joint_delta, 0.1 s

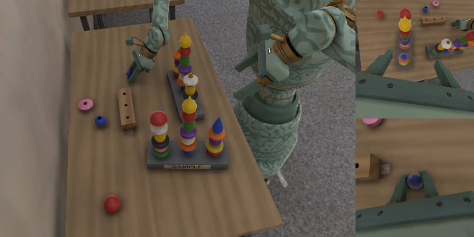R joints 101 28 -123 91 53 -57 111, 645 -165 21, 64 0 -77, -1 -100 -1, 31. L joints 124 86 -82 133 124 -87 46, 441 294 335, 55 -32 -77, -50 -86 0, 90. Torso joints 245. Base. Camera 768 720 826, -22 -58 -78, -93 36 0

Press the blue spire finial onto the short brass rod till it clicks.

R529513497552518467521490 L499501499501498502499500 T501 B500500500
